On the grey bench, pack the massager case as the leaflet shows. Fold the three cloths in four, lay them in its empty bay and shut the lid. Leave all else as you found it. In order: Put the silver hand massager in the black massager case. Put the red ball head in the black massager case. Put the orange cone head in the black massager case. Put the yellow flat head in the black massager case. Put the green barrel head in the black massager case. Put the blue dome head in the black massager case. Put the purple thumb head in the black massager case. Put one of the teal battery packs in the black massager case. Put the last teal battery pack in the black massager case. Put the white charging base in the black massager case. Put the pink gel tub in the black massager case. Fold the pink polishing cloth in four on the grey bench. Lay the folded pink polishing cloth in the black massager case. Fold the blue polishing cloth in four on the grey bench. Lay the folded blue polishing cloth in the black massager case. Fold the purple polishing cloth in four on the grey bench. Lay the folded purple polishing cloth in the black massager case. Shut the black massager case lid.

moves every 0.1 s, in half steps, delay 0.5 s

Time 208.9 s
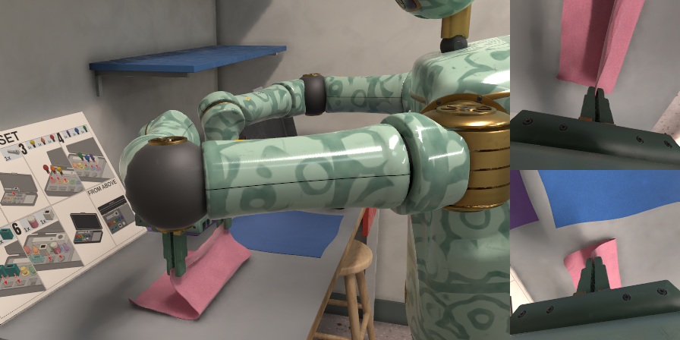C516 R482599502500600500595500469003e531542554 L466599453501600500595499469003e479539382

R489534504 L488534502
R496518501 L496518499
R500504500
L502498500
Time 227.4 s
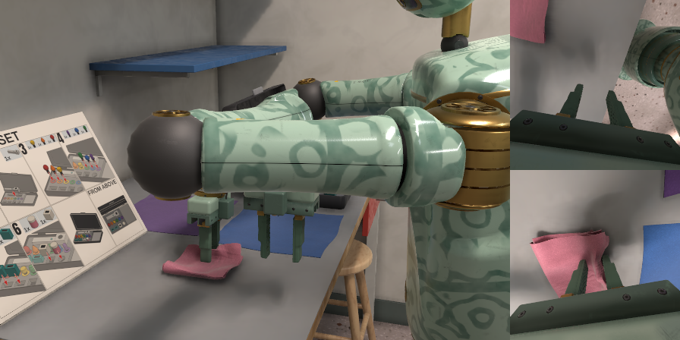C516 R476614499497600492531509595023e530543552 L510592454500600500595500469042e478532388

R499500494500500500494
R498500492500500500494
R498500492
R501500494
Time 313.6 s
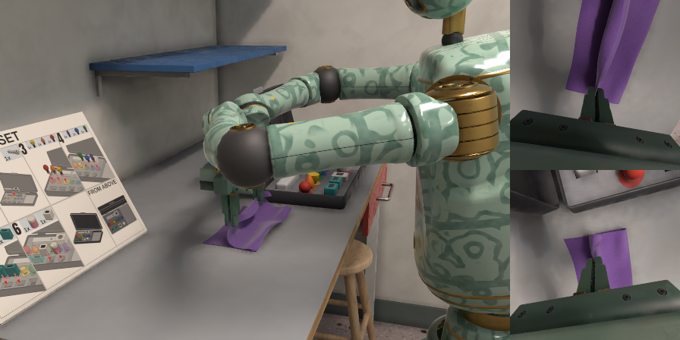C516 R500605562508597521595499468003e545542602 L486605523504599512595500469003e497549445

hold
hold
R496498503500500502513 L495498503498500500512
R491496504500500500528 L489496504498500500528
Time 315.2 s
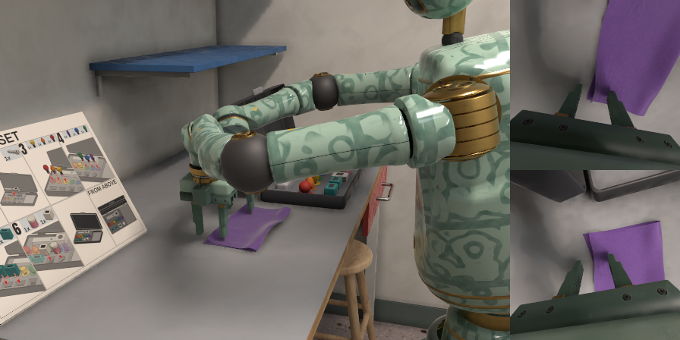C516 R489610566508597521595499468044e542545596 L475610526504599511595500469044e498551452

hold
hold
R507480496496486503500 L497476486
R513462493494472501500 L495454475498500500500
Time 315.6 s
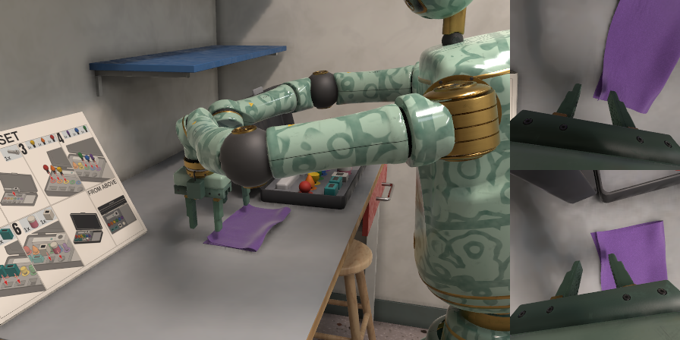C516 R487608566508597521595500469047e541543596 L473608527503599511595500469047e498550453

R517464493492466502500 L493454467
R517478493492466502500 L490470461496500501500
R515492495494466499500 L487480456
R515496495496466499500 L487484454
R517498495496466499500 L483484446498500500500
R517498495494466499503 L483486444496500501500
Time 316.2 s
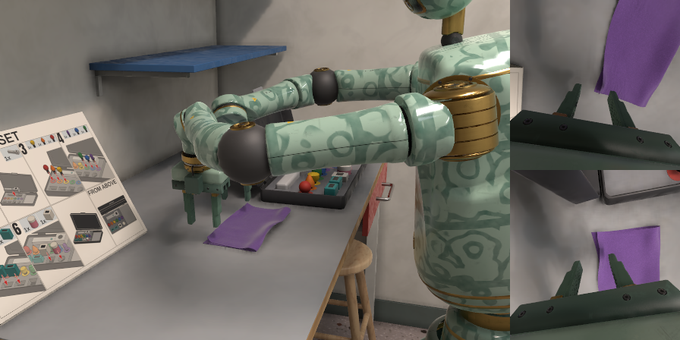C516 R488603566504598519598500482047e543540600 L472602523503599511595501469047e497546449

R516498497494466499500 L482490442496500501500
R516498499496466501500 L482492440496500501500
R518498496496466501500 L482492440
R518498496496466499500 L482492440498500500500
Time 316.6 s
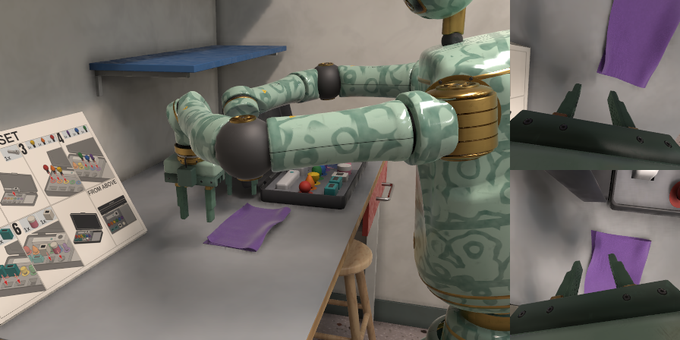C516 R492601564499599515600500508047e546539605 L469597513503600509595500469047e497543441

R514498497494466499500e514506518 L482494442496500501500
R514500499494466499500 L483496444
R514500499496466499500 L483496446498500500500
R512498500496468499500 L483496444496500501500
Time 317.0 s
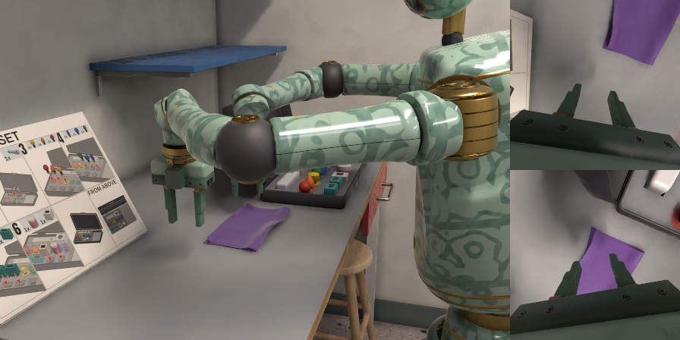C516 R495601564495599511594501534050e549538610 L464595501502600507595501469047e498542432

R511502502496466499500 L483496444
R513506504497466496500 L483496446498500500500
R513510505497466496500 L483496444498500500500
R511512506497466496500 L483498444496500501500
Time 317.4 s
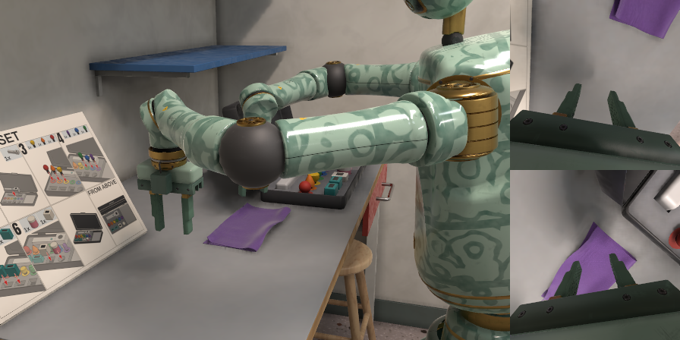C516 R498601563493600505582503558050e552539613 L460594488501600505595500469047e500542424

R512514508495466497500 L483498444
R512516508495468497500 L483496446498500500500
R510518508497466496500 L483496444496500501500
R510518508497468496500 L484498448
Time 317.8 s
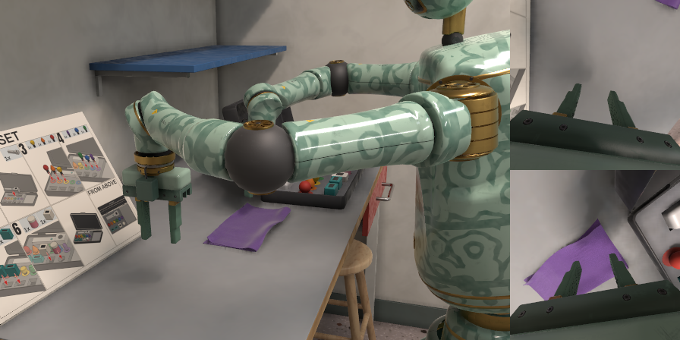C516 R501602564494600501564503577050e554539616 L456594476501600503595500469047e502541418

R507512507498480498500 L489500467
L498498490
hold
hold
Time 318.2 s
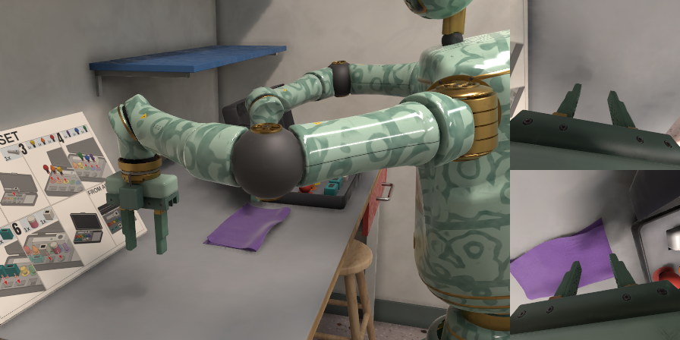C516 R503605565497600496543505590050e556540618 L452593464500600501595500468047e505541413

R500508502502500500500
R501520504
R502526502
R502524502
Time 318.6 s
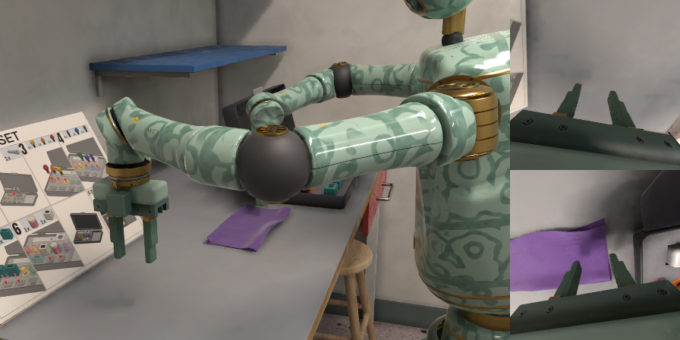C516 R504607567498600495531505595050e557540618 L450593458500600500595500468047e505541412

R502520502
R500514500502500500495
R499506496500500500500
R499504494498500500491
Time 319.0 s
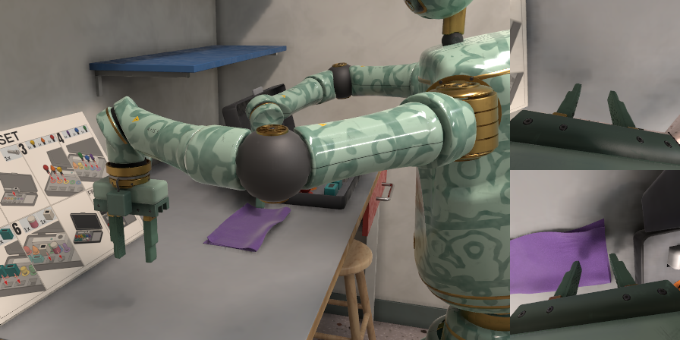C516 R504610567499600496531505595050e557542618 L450593458500600500595500469047e505541412

R499504494
R498504492498500500492
R498504492
R499504494498500502496
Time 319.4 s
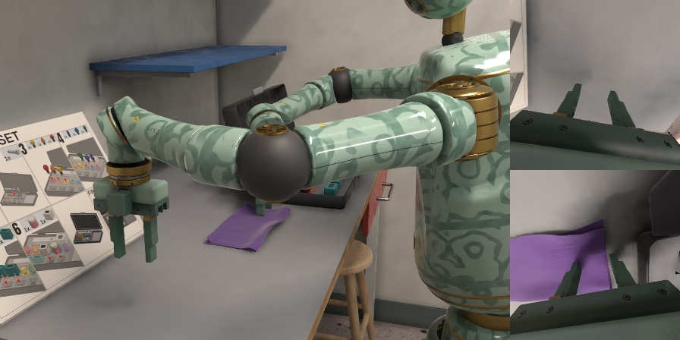C516 R504614567499600496531504595046e556543618 L450593458500600500595500468047e505541412

R498504492
R498504490498500500494
R498504490
R498504492496500501497
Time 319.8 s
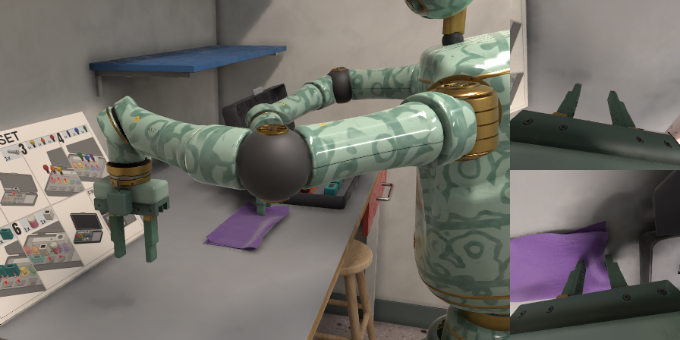C516 R504614566499600496531505595035e556544617 L450593458500600500595500468047e505541412

R498504492
R499504494498500500495
R498504492496500501500
R498504492496500503495
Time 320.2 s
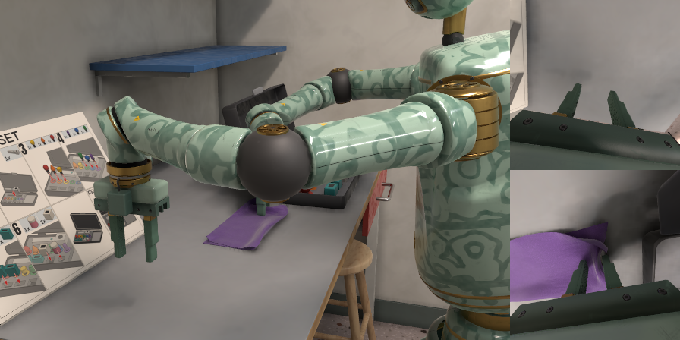C516 R503614565498600495531505595025e556544617 L450593458500600500595500468047e505541412

R500504492496500503500
R500504492494500501493
R498504490496498501493
R498504490498498500495
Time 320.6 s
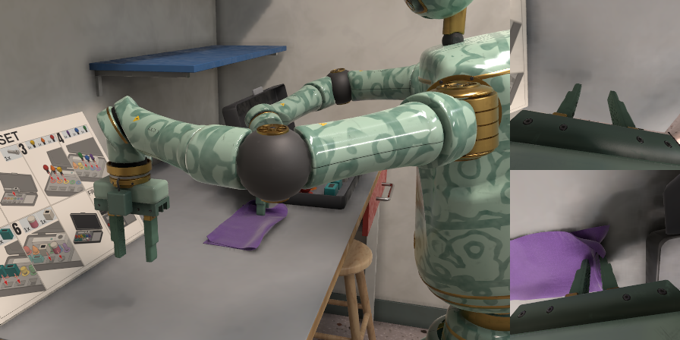C516 R503614564498600493531507595018e556544617 L450593458500600500595500468047e505541412

hold
hold
hold
hold
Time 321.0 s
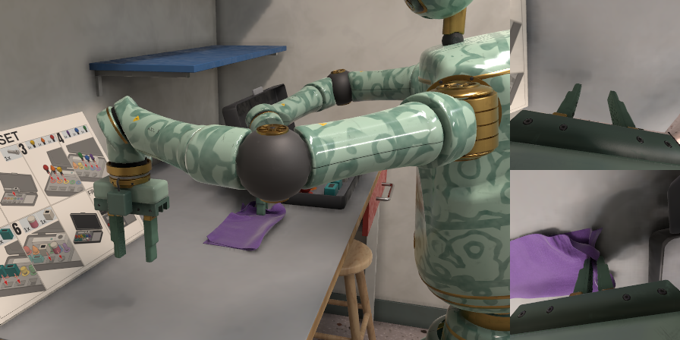C516 R503614563497599490531510594009e556545617 L450593458500600500595500468047e505541412

R498488492500500500500
R497472486502500500500
R496464482
R496462480504502499500
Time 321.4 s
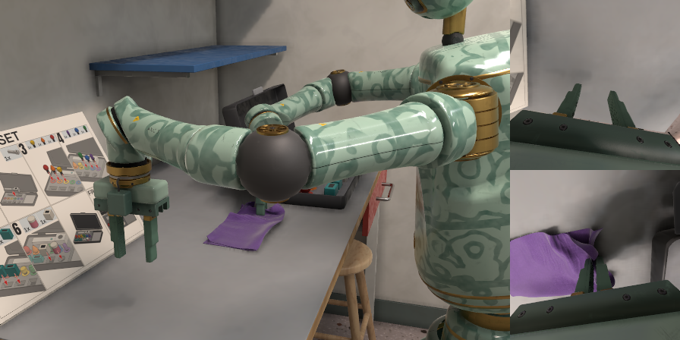C516 R503614563497599490531510595007e556545617 L450593458500600500595500468047e505541412

R494464479506500499500
R491466475505500497500e478484474
R490468471505500497500
R490472469508500498500
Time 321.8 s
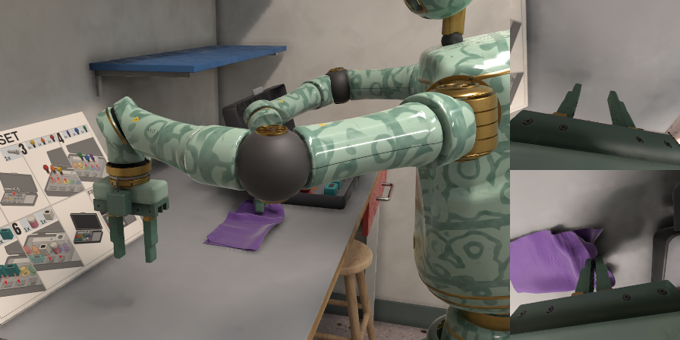C516 R502609560497600491531509595006e554542615 L450593458500600500595500469047e505541411

R489474465510500498500
R489478464510500498500
R489482464510500498500
R488486462508500498500
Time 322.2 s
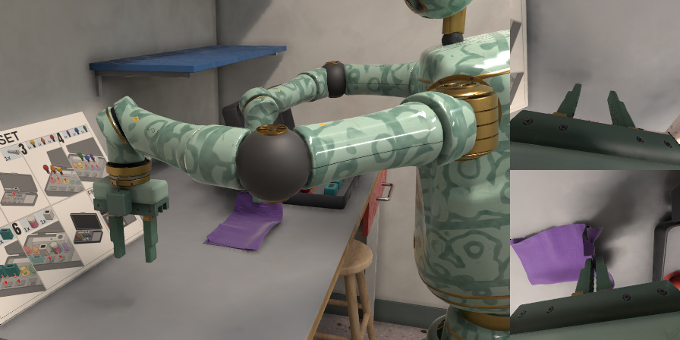C516 R500602555499600495531505595006e550538610 L450593458500600500595500468047e506541412

R486490460508500498500
R488494460509500496500
R488498460510500498500
R488502462510500498500
